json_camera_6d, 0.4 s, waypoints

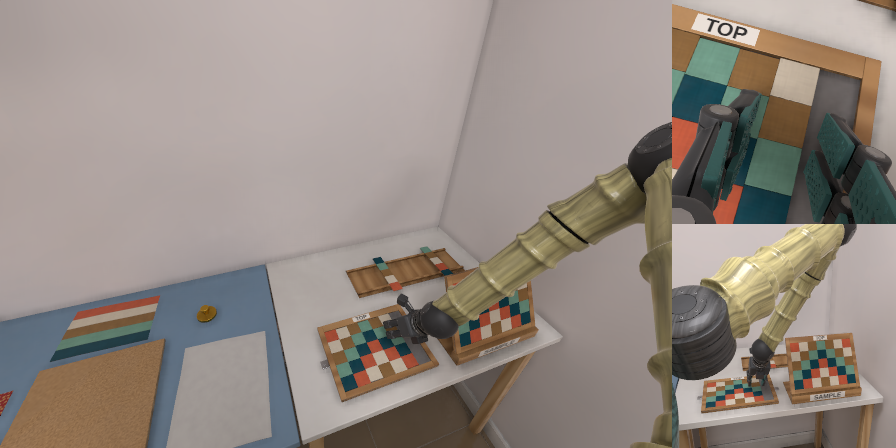R 188 319 869, -24 41 88, 94 -12 32, 45. Base. Camera 802, 0 -83 -56
{"arm": {"position": [0.188, 0.319, 0.869], "rotation": [-0.233, -0.906, 0.353, 0.942, -0.119, 0.315], "gripper": 0.045}, "base": [0.000, 0.000, 0.000]}

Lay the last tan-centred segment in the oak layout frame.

{"arm": {"position": [0.168, 0.253, 0.912], "rotation": [-0.233, -0.914, 0.332, 0.944, -0.131, 0.302], "gripper": 0.045}, "base": [0.000, 0.000, 0.000]}
